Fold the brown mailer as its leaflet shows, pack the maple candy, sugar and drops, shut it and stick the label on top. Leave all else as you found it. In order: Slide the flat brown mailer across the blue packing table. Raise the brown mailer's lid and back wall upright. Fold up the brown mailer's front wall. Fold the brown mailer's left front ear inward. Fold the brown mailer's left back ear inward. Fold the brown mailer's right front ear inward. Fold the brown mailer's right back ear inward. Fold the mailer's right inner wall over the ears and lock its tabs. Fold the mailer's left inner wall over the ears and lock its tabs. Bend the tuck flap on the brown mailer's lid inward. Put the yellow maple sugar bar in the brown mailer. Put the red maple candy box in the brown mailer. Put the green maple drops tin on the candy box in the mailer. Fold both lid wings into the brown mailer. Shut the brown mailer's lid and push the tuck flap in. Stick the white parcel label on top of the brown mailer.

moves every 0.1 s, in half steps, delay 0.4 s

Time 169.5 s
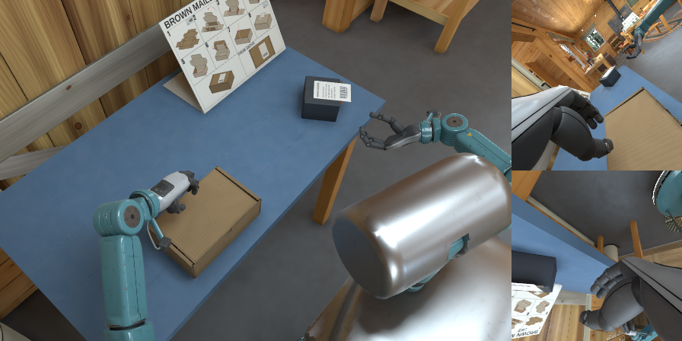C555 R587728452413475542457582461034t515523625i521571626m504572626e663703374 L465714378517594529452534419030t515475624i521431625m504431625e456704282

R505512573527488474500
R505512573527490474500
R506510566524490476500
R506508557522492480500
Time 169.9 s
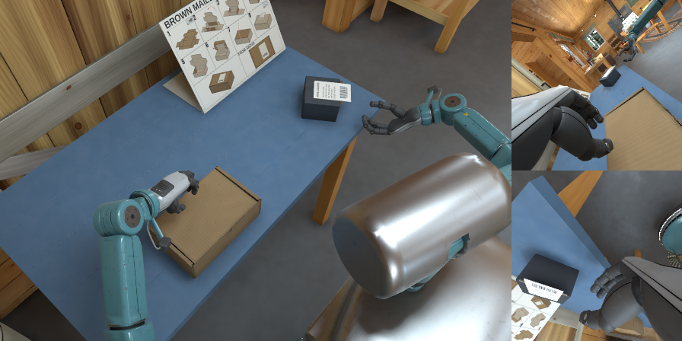C555 R590731466406483529475594476034t515523625i521571626m504572626e657699388 L464714378517594529452534419030t515475624i521431625m504431625e456704282

R505504539514496487500
R501502516505498494500
R500500504 L500500500
hold
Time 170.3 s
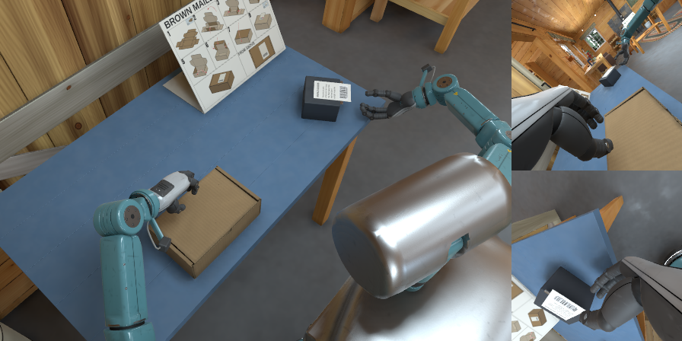C555 R590734480402495518494600494034t515523625i521571626m504572626e649694402 L464714378517594529452534419030t515475624i521431625m504431625e456704282

Rt500503500i500499500m500499500
R488500501t500507500i500495500m500494500
R471500503
R456500506t500506500i500494500m500494500
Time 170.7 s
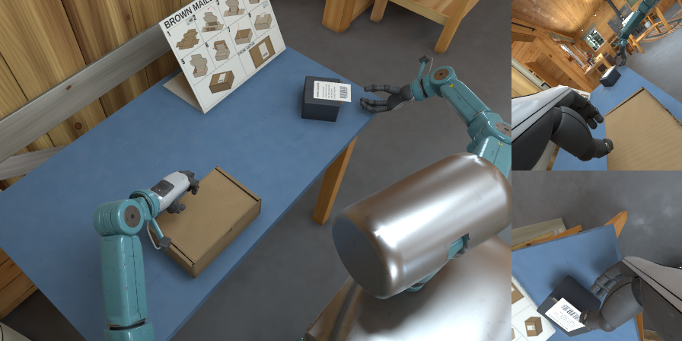C555 R591734485401500516500600500034t515523625i521571626m504572626e644693406 L464714378517594529452534419030t515475624i521431625m504431625e456704282

R449500507t500505500i500494500m500494500
R453500507t500505500i500494500m500494500
R459500505t500505500i500494500m500494500
R473500504t500506500i500494500m500494500
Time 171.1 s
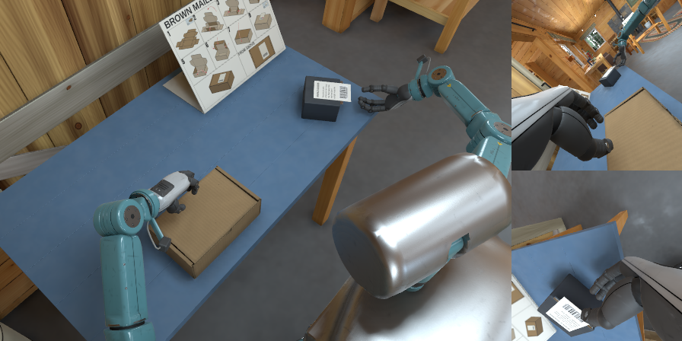C555 R588734485401500516500600500024t515528625i521568626m504567626e644693406 L464714378517594529452534419030t515475624i521431625m504431625e456704282

R487500502t500506500i500494500m500494500
Rt500506499i500494499m500494499
Ri500494499m500494499
Ri500498499m500499499
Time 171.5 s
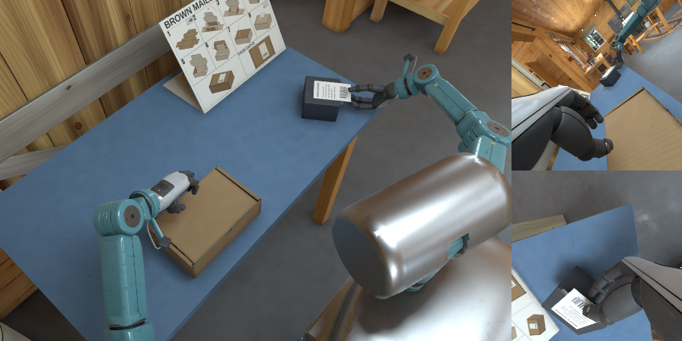C555 R579734487401500516500600500012t515534625i521561626m504560626e640695408 L464714378517594529452534419030t515475624i521431625m504431625e456704282

Rt500506498i500498499m500499499
hold
Rt500507498i500498500
hold
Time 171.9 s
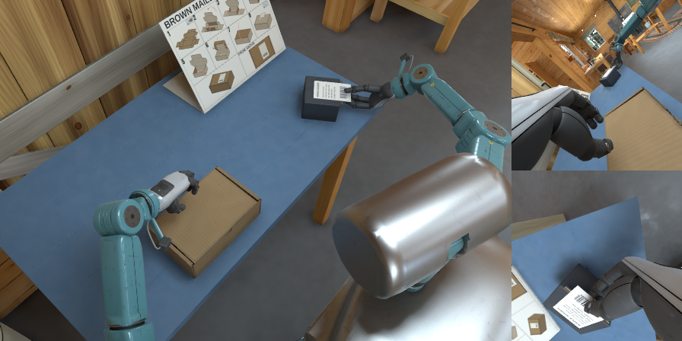C555 R577734487401500516500600500000t515538625i521554625m504553625e639695408 L464714378517594529452534419030t515475624i521431625m504431625e456704282

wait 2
R500488500
R500474496
R500462482i500498499
R498458465500500500500t500504499
R495454454e550468470
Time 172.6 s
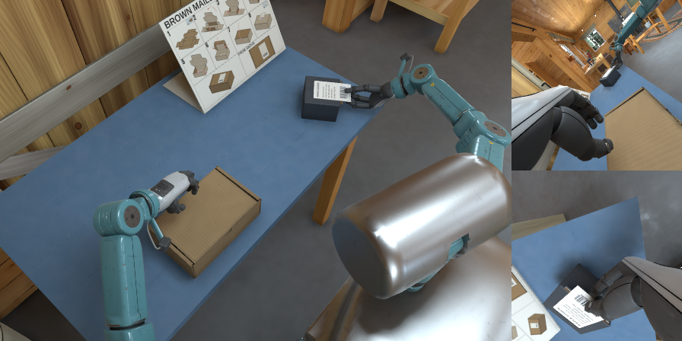C555 R577734487401500516500600500000t515539625i521552625m504553624e639695408 L464714378517594529452534419030t515475624i521431625m504431625e456704282

R490456454e542484468
R495472470e526496477 Le495494497
Re508498493
hold
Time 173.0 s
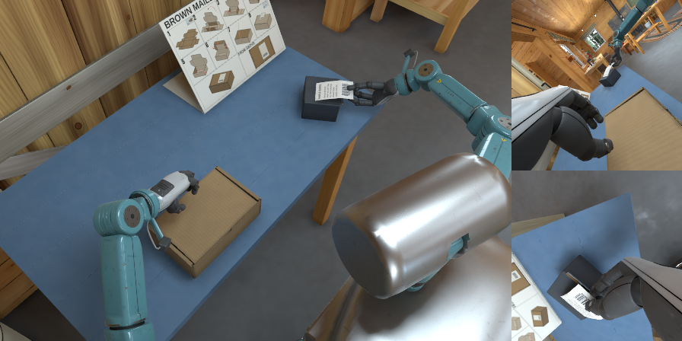C555 R577726482401500516500600500000t515541624i521553625m504553625e646689406 L465714378517594529452534419030t515475624i521431625m504431625e456704282

hold
R465482493499504511500
R429464485497508523500
R409454479496512529500
